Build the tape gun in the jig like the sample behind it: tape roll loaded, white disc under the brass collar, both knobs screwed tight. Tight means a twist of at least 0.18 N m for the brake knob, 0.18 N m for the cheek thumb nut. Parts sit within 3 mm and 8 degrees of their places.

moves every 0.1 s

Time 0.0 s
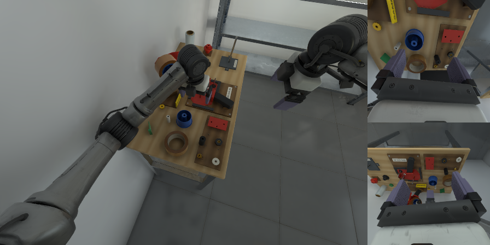C562 R574591328493599509485508401094e617551252 L514623349512599505592491461094e447613306 E518562

hold
R500498500 L500498500
R500491500e500491500 L500491500e500491500
R500483500e500482500 L500483500e500483500
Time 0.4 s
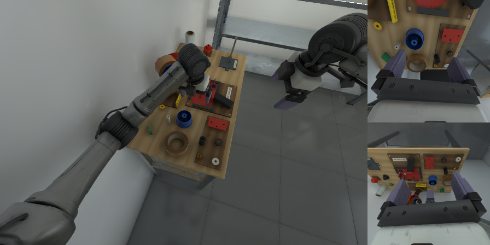C562 R574589328493599509485508401094e617551252 L514622349512599505592491461094e447613307 E518562

R500476501e500477500 L500476501e500477500
R500473500e499476500 L500473500e501476501
R500475500e500477500 L500475500e500477501
R500479500e500479500 L500479500e500479500
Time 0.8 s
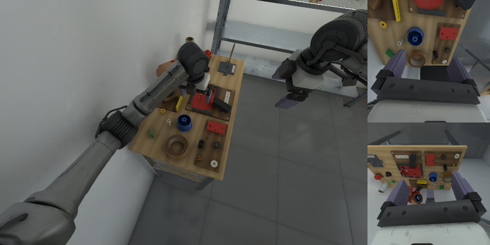C562 R569591329493599509486508401094e612554254 L509624351512599505592491462094e443616308 E518562

R500480500e500480500 L500480500e500479500
R500479500e500479500 L500479500e500479500
R500480500e500480500 L500480500e500479500
R500485500e501482500 L500485500e499482498
